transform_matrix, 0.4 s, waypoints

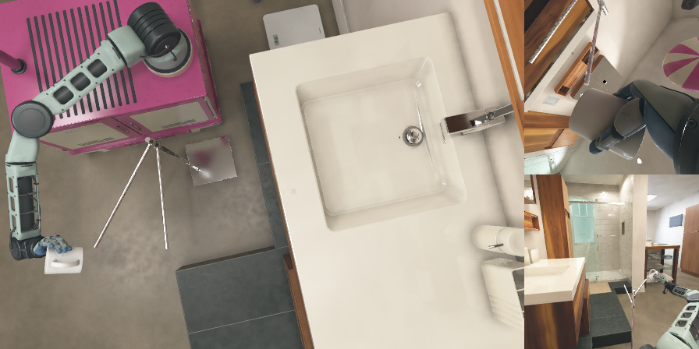R -121 -733 895, 58 -72 38, 52 69 51, 73, tips 12 -8 104, 17 78 107, 3 76 106, -10 76 103, -24 88 85. Camera 481 -710 2118, 2 8 -100, 98 -22 0
matrix: 0.632 0.518 0.577 -0.121 0.096 0.686 -0.721 -0.733 -0.769 0.511 0.384 0.895; gripper: 0.073; thumb: 0.012 -0.008 0.104; index: 0.017 0.078 0.107; middle: 0.003 0.076 0.106; ring: -0.010 0.076 0.103; little: -0.024 0.088 0.085

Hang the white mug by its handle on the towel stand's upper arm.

matrix: 0.462 0.542 0.702 -0.091 0.110 0.750 -0.652 -0.744 -0.880 0.378 0.287 0.838; gripper: 0.058; thumb: 0.012 0.041 0.102; index: 0.016 0.058 0.108; middle: 0.005 0.062 0.105; ring: -0.010 0.069 0.103
